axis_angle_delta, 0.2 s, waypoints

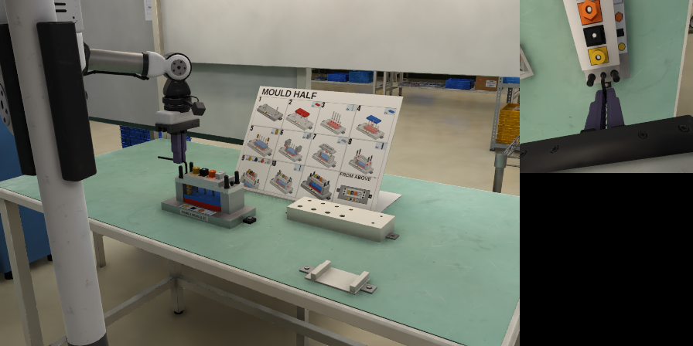R 700 85 123, -4 1 -100, -99 12 4, 4. Base. Camera -283 -599 452, 86 41 -30, 42 -91 -2

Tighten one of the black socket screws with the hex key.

position: 1.5 -1.3 0.0; rotation: 0.00 0.00 -1.00 57.7; gripper: 0.4
base: 0.1 0.0 0.0
